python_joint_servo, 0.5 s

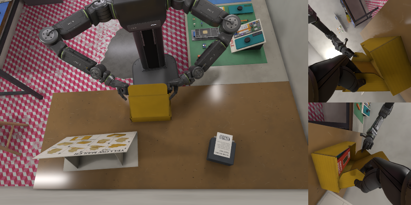R joints 102 64 -118 120 43 -9 -15, 538 -143 147, 80 12 -59, -6 99 11, 3, tips 13 33 102, 13 59 106, 5 37 53, -8 36 47, -18 35 42. L joints 72 55 -95 105 25 15 -31, 556 75 124, 86 -46 -22, 44 89 -11, 0, tips 12 -28 103, 15 -37 104, 5 -38 53, -9 -36 47, -18 -35 43. Torso joints 661. Base. Camera 976 56 1089, -38 -6 -92, 11 99 -11
right.servo_j([1.786, 1.110, -2.061, 2.100, 0.742, -0.161, -0.265])
right.gripper.move(0.003)
right.move_thumb(0.013, 0.033, 0.102)
right.move_index(0.013, 0.059, 0.106)
right.move_middle(0.005, 0.037, 0.053)
right.move_ring(-0.008, 0.036, 0.047)
right.move_little(-0.018, 0.035, 0.042)
left.servo_j([1.250, 0.962, -1.661, 1.839, 0.434, 0.269, -0.536])
left.gripper.move(0.000)
left.move_thumb(0.012, -0.028, 0.103)
left.move_index(0.015, -0.037, 0.104)
left.move_middle(0.005, -0.038, 0.053)
left.move_ring(-0.009, -0.036, 0.047)
left.move_little(-0.018, -0.035, 0.043)
torso.move(0.661)
base.move(0.000, 0.000, 0.000)

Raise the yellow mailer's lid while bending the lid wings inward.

right.servo_j([1.934, 1.115, -1.939, 2.190, 0.985, -0.628, 0.252])
right.gripper.move(0.024)
right.move_thumb(0.013, 0.009, 0.104)
right.move_index(0.013, 0.075, 0.104)
right.move_middle(0.005, 0.036, 0.062)
right.move_ring(-0.008, 0.034, 0.054)
right.move_little(-0.018, 0.033, 0.049)
left.servo_j([1.243, 0.962, -1.663, 1.829, 0.432, 0.281, -0.539])
left.move_thumb(0.016, -0.049, 0.094)
left.move_index(0.021, -0.010, 0.084)
torso.move(0.662)
